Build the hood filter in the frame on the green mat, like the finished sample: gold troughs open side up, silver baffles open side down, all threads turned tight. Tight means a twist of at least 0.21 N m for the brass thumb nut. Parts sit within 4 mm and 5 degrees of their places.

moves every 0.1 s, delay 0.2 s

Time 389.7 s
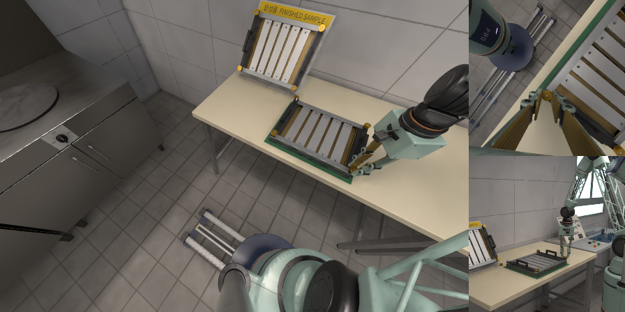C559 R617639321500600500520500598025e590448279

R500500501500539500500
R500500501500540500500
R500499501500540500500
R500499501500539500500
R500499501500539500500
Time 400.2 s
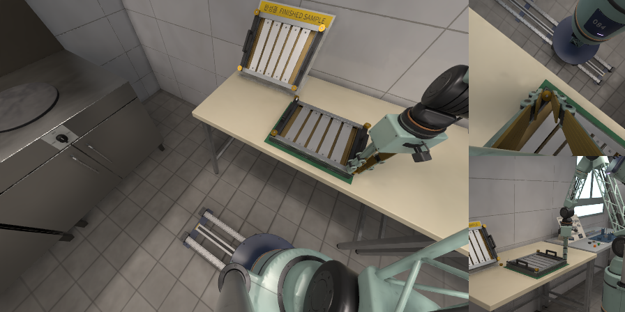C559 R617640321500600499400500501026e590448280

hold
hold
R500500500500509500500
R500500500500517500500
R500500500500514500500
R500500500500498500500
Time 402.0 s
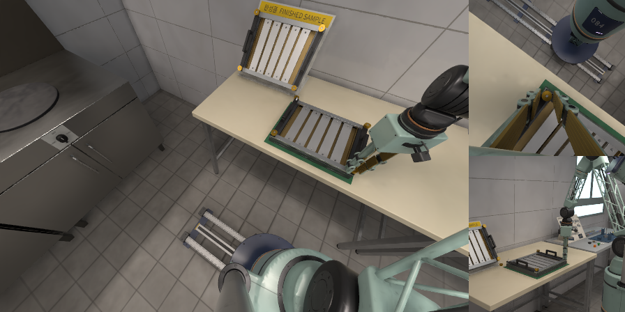C559 R617639321500600499400500507036e589447279

R493484529500475500500
R491489538499468500500
R490491540500465500500
R490494542501464501500
R490494541501464501500
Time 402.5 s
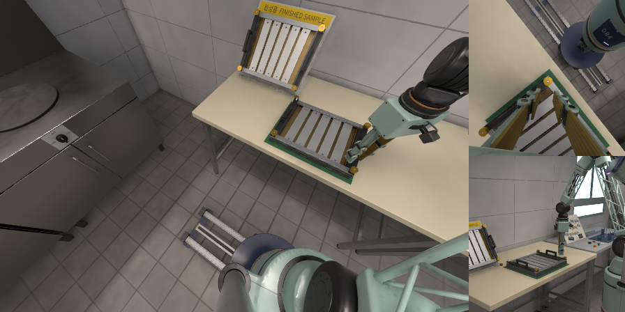C559 R614630334501600499405501468036e582446280

R490495541501465501500
R490496541501465501500
R490496541501464501500
R490497541501464500500
R490497541500465498500
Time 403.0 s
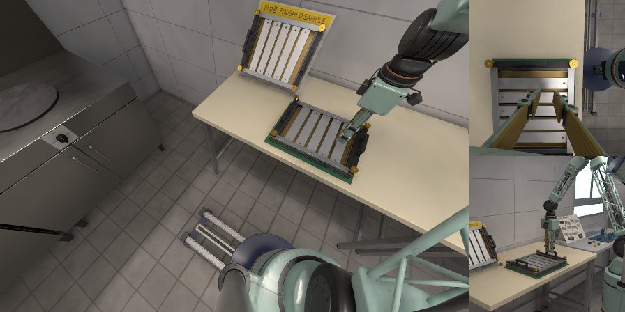C559 R608627355501600498446499416036e579450290

R490498541501465496500
R490499542502465495500
R490499541502465495500
R490501541502464495500
R490501541503464496500
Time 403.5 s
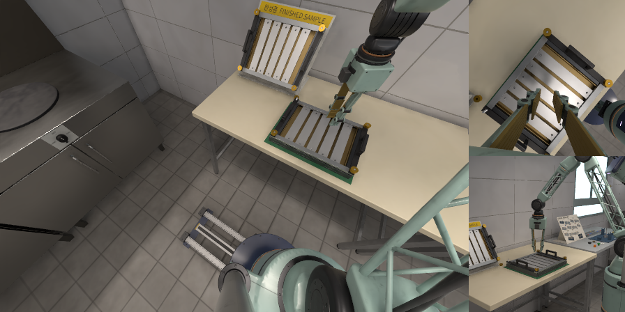C559 R603626378508600500510499401036e574455302

R490501541505465496500
R491502541505465496500
R490502540506464497500
R490504541506465498500
R491503537506468498500
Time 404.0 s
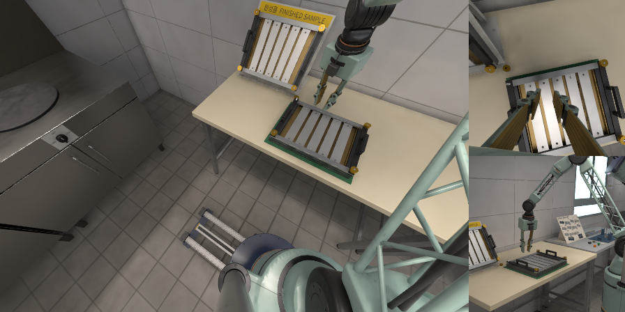C559 R598626400512599510570498429036e570459311

R492504535506470499500
R493505532506472500500
R493504531505473500500
R493504530504474500500
R494506528503475501500
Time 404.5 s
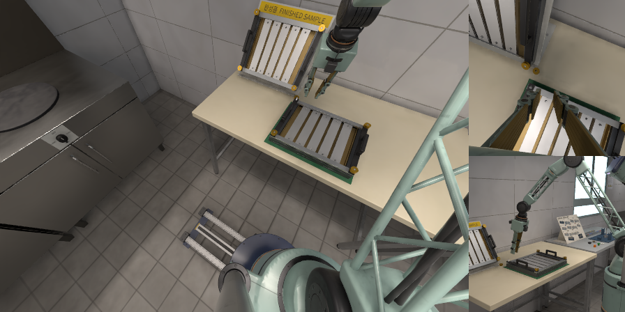C559 R593628419505597522598499480036e572464318

R495507526503477502500
R496509519502484502500
R497511512502491501500
R498508505502496501500
hold
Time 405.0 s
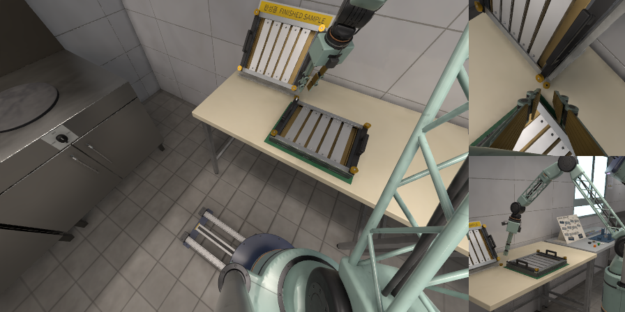C559 R590632432495597524598500519036e575471326

R501500499501500500500
hold
R500500500
R500500500
R500506502
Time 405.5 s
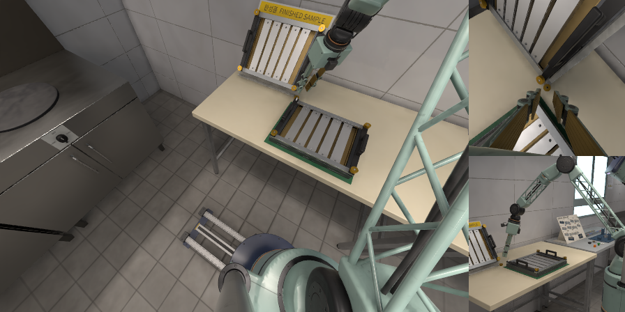C559 R589634433495597525598500521036e575472327

R499513503
R499520505
R499523506
R499523507
R498520505
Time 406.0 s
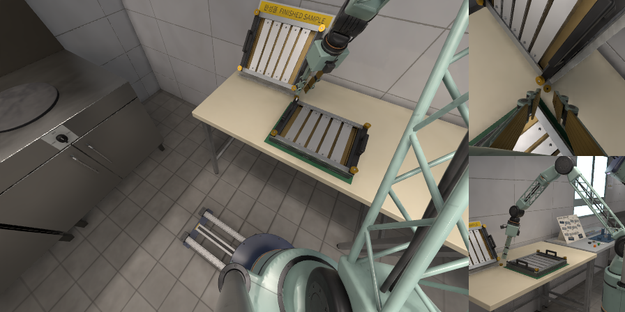C559 R589640434494597525598500521036e576476332

R499517504
R500514504
R499510502
R499507501
R500503501
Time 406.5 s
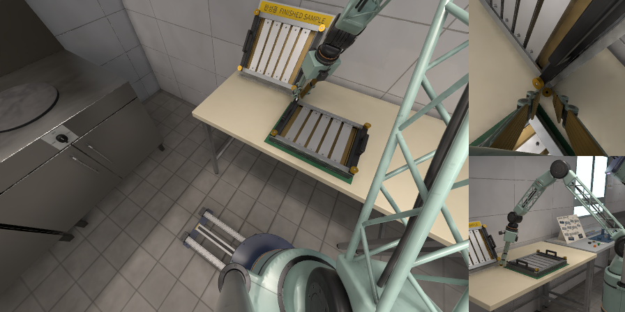C559 R589650437494597525598500521036e577482337

hold
R500500500
R500500500500500500480
hold
hold
hold
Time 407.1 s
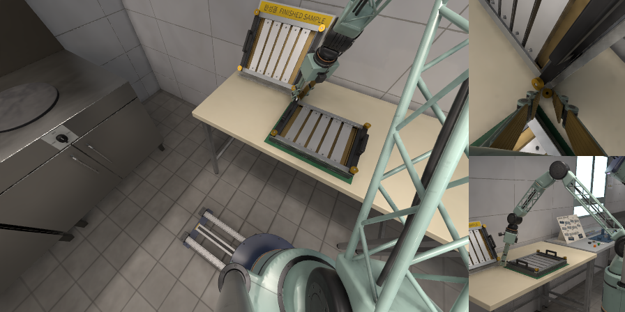C559 R588651437495597525598500521036e577482338

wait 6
R500501500
hold
hold
R500495498
R501489497
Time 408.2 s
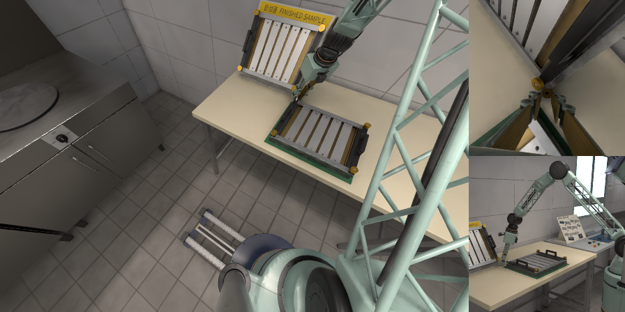C559 R588651437494597525598500521026e577482338

R501480495
R501476494
R501473493
R502474493
R501478494
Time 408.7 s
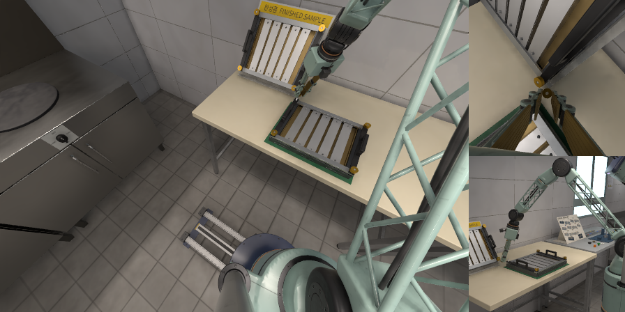C559 R589640434495596526598500521026e576475331

R500483495
R495490494
R490495491
R486498488
R485500488
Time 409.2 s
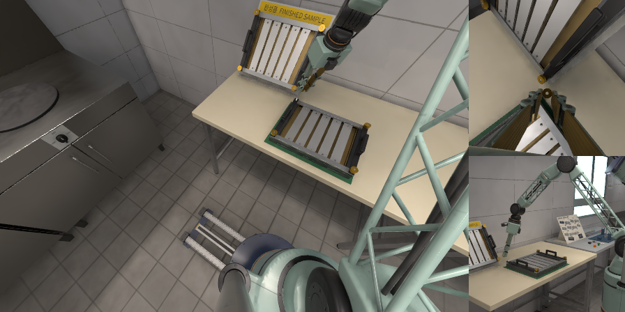C559 R587633431494597525598500521026e574470325

R488502490
R491503493
R495502496
R497501498
hold
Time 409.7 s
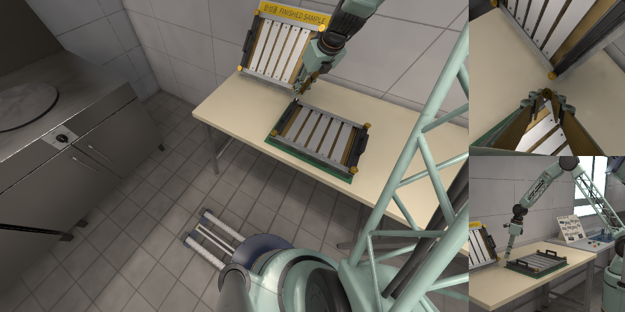C559 R582634426495597525598500521026e571468323

hold
hold
hold
R501500498
R501501495
R501501494
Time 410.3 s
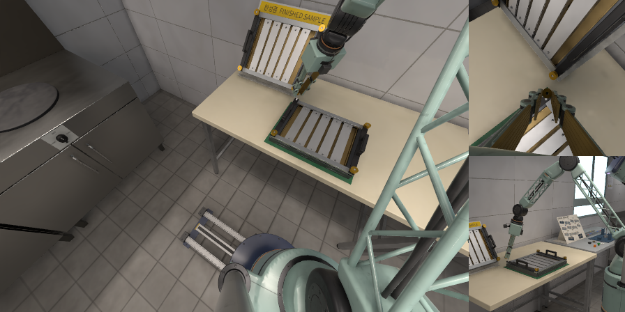C559 R581634426495597525598500521026e571468323

R501501495
R501501494
R501501494
R501501494
R501502496
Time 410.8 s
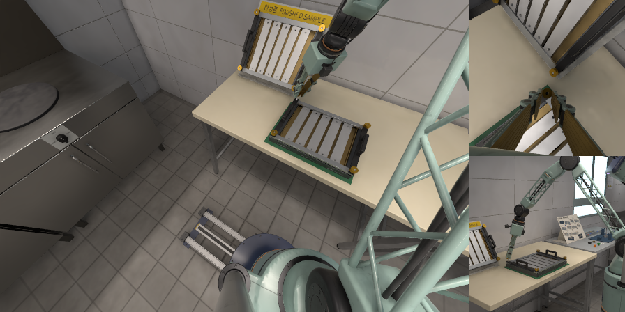C559 R582634423495597525598500521026e571467321

R501504498
R501505500
R500506500
R500505500
R500505500
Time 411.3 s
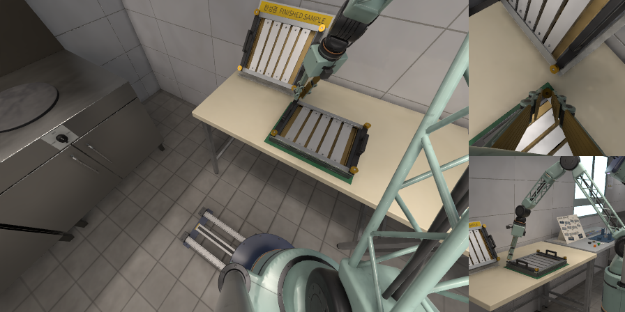C559 R582636421494597525598500521026e572467322

R500504500
hold
hold
R500500500500500500512
hold
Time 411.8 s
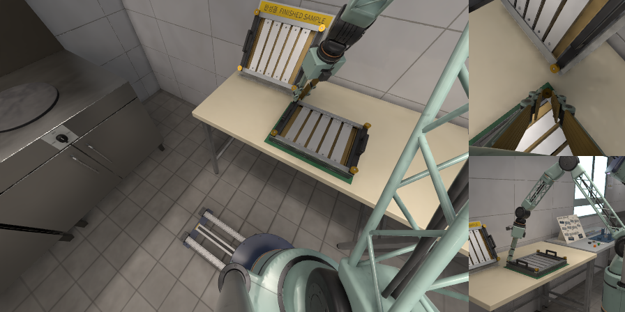C559 R582638422495597525598500521025e572468323

hold
hold
R500500500499500500500
R499501502495500500500
R499501503491500499500
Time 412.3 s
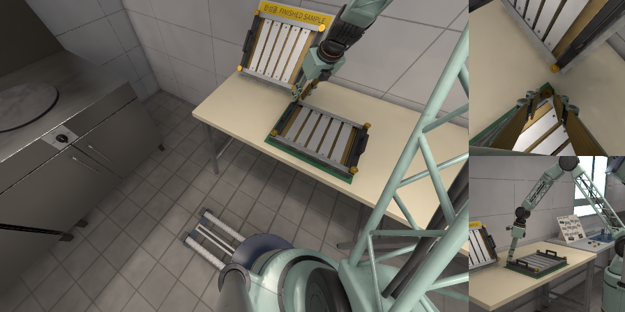C559 R582638421495597525598500521038e572468323

R499502505489500497500
R499502505488500497500
R500502505488500497500
R501502504489497497500
R499501503494483497500
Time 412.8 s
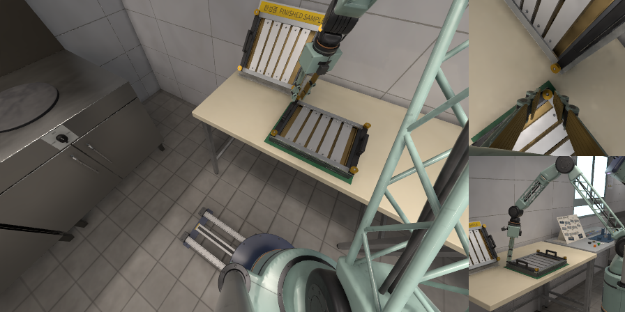C559 R582639423498600508598501521038e570475332

R499501501498468499500
R500500500500461500500
R501500500500460500500
R500500500500461500500
R500499500501461500500
